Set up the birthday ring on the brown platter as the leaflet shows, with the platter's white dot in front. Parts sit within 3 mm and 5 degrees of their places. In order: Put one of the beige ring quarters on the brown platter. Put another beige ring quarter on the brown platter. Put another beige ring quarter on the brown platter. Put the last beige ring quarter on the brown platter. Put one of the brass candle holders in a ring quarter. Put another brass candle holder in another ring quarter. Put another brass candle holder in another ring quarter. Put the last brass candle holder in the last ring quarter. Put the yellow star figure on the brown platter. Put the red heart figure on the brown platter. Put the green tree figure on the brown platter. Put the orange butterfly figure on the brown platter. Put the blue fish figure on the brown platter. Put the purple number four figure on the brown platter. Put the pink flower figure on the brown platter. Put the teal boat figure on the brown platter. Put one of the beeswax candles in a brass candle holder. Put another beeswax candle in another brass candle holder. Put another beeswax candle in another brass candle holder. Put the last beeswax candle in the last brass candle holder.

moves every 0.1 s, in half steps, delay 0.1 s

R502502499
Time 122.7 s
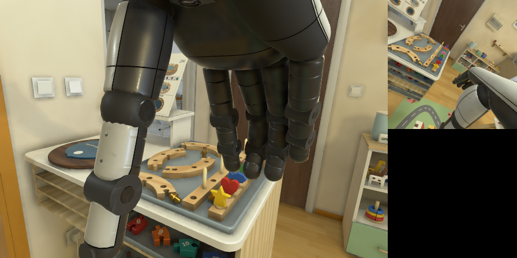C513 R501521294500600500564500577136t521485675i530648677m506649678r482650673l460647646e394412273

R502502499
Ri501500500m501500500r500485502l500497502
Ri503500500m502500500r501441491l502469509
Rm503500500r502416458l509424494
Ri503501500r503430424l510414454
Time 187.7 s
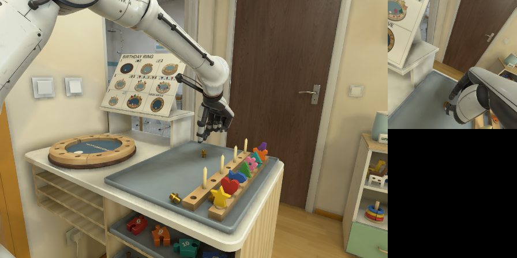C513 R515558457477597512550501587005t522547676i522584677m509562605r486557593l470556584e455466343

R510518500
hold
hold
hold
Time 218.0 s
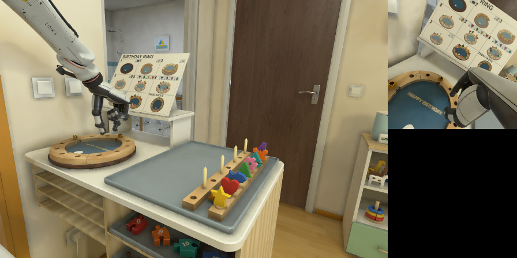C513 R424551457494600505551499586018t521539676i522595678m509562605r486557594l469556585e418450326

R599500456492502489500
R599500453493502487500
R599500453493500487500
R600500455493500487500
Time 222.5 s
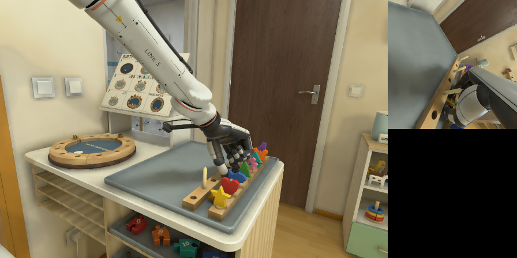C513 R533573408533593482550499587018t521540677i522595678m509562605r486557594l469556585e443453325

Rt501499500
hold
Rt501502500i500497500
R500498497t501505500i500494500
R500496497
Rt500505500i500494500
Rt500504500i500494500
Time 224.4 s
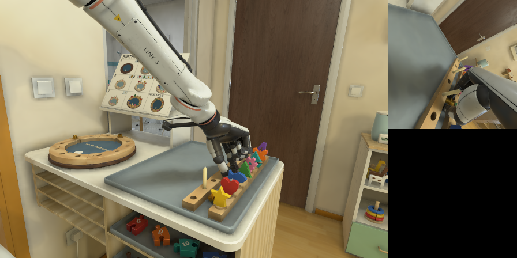C513 R533572409533593483550498587008t521545676i523586678m510562594r486558583l470558575e442453325

R503470510m500501497r500502498l500501498
R500464507
R498462501
R500464500i501490497m500501499r499502499
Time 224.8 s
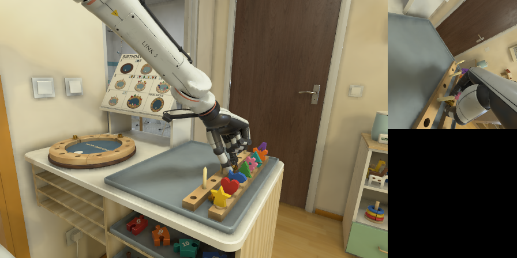C513 R532565412533593482550498587009t521545676i523586678m510563590r486559580l469559573e441452324

R500478500
R500494497
hold
hold
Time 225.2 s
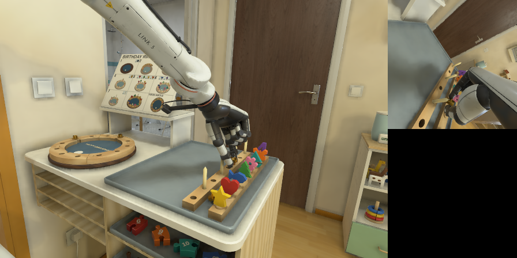C513 R532561412533593483550498587009t521545676i522586678m510564589r485561580l469559572e439452323

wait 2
R502472499
R498440501
R490412507
R480410517501500504500
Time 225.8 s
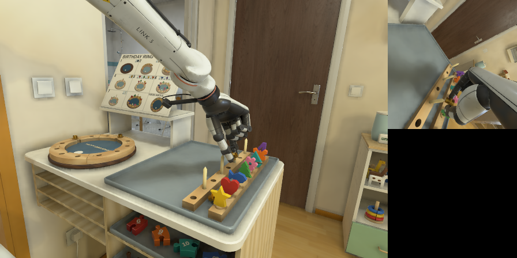C513 R531552413533593483550498587009t521545676i522586678m510564589r485561580l469559572e435450319

R465434533503500508500
R453468544503500508500
R456498542503500508500
R461514535505500506500
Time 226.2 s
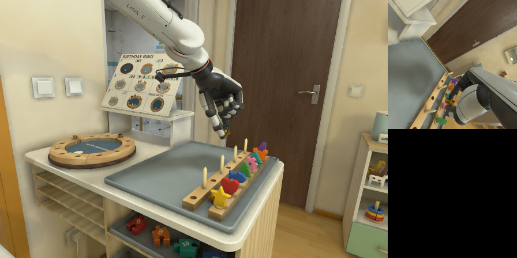C513 R523540421530594485550498587009t521545676i522586678m510564589r485561580l469559572e433450319

R452530532505500506500
R433540534504498509500
R418546530505498511500
R412544522507500510500
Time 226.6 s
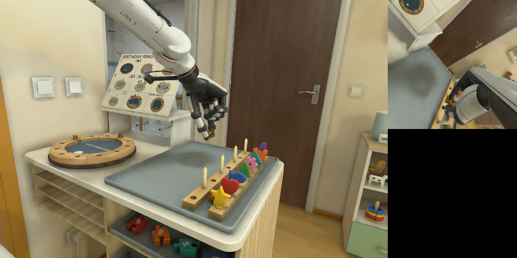C513 R512545428525596487550499587009t521545676i522586678m510564589r485561580l469559572e432450321

R412542512506500508500
R420538506506500508500
R434532501504500509500
R449530497503500508500
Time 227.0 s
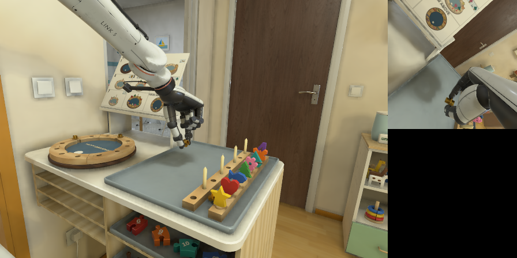C513 R492555432519598491550498586009t521545676i522586678m510564589r485561580l469559572e429449320

R452546498505500506500
R453562500504498505500
R469560498501498504500
R489544498
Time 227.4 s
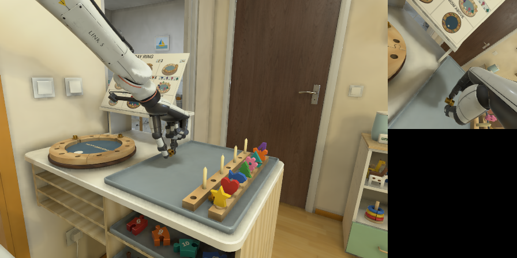C513 R480566432516599493550498587009t521545676i522586678m510564589r485561580l469559572e427450322

R500524497
R500508497501500502500
R502500496
hold
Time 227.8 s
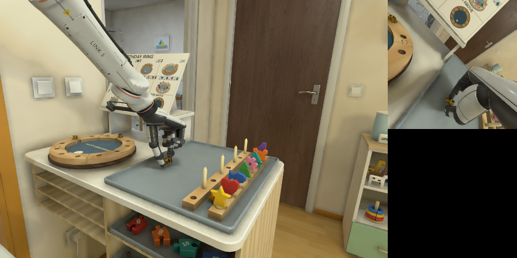C513 R479571432514599493550498587009t521545676i522586678m510564589r485561580l469559572e428450324

hold
hold
R502502499
R502506499
R502510499t502511497
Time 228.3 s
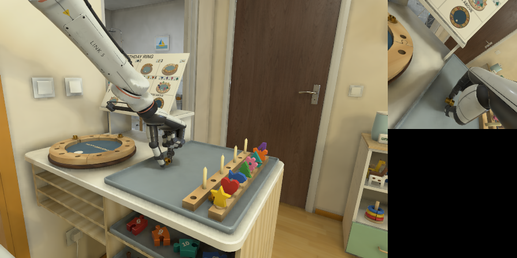C513 R479571432514599493550498587009t521545676i522586678m510564589r485561580l469559572e428450324

R502510496
R502508496
hold
hold
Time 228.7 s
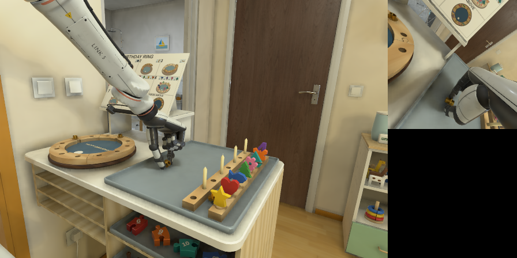C513 R479573432514599493550498587009t522545676i522586678m510564589r485561580l469559572e429450325

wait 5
Rt501510498i501492498
R502498499t500504499i500496499
Rt500499500i500501500
Rt500499500
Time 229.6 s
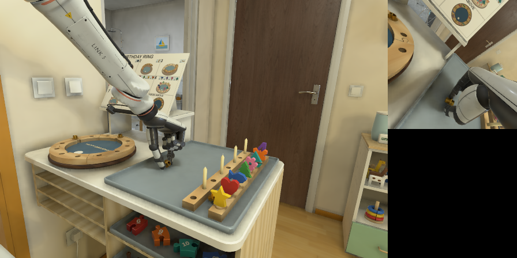C513 R479573432514599493550499587010t522545676i522587678m510564589r485561580l469559572e429450325

Rt500499500i500501500
Rt500498500i500502500
Rt500496500i499503500
hold
